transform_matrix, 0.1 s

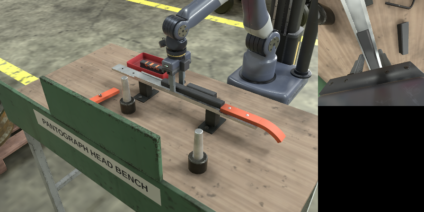R 506 -117 110, -1 0 -100, -100 -1 1, 44. Base. Camera 1292 496 744, -60 -54 -59, -64 77 -5
matrix: 0.005 -1.000 -0.008 0.506 -1.000 -0.005 -0.002 -0.117 0.002 0.008 -1.000 0.110; gripper: 0.044
base: 0.000 0.000 0.000

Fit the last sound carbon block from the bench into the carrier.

matrix: 0.005 -1.000 -0.008 0.506 -1.000 -0.005 -0.001 -0.118 0.001 0.008 -1.000 0.113
base: 0.000 0.000 -0.001
